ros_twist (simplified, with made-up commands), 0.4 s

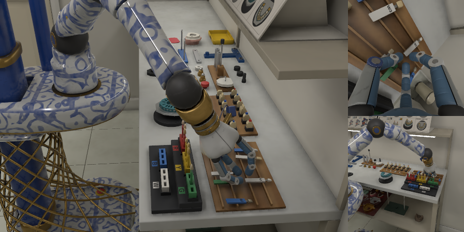R 499 -475 40, 54 -7 -84, 31 -91 28, 15, tips 0 -15 147, 14 8 147, -13 7 147. Base. Camera 285 -1126 596, 8 85 -52, 100 -8 0

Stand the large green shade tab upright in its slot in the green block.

twist: {linear: {x: 0.001, y: 0.000, z: -0.019}, angular: {x: 0.03, y: 0.11, z: 0.00}}
gripper: {position: 0.015}
thumb: {thumb_x: 0.000, thumb_y: 0.000, thumb_z: 0.000}
index: {index_x: 0.000, index_y: 0.000, index_z: 0.000}
middle: {middle_x: 0.000, middle_y: 0.000, middle_z: 0.000}
cmd_vel: {linear: {x: 0.000, y: 0.000}, angular: {z: 0.000}}
